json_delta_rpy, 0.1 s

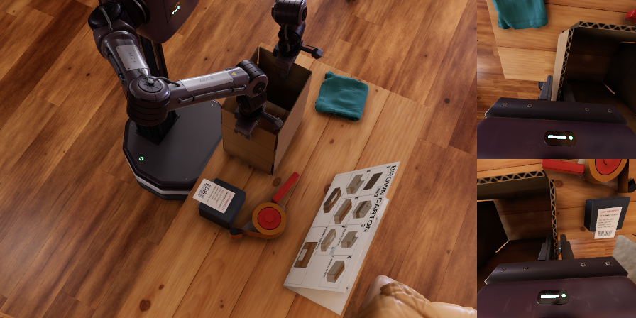R 462 -167 225, 0 0 -100, 4 -100 0, 15. L 453 83 225, 0 0 -100, 6 -100 0, 15. Base. Camera 804 -821 1624, -21 36 -91, 86 51 0

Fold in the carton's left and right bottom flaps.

{"right": {"position": {"x": 0.2, "y": 0.1, "z": 4.5}, "rotation": {"roll": 0.0, "pitch": -0.1, "yaw": -0.1}}, "left": {"position": {"x": 0.1, "y": 0.1, "z": 4.1}}}
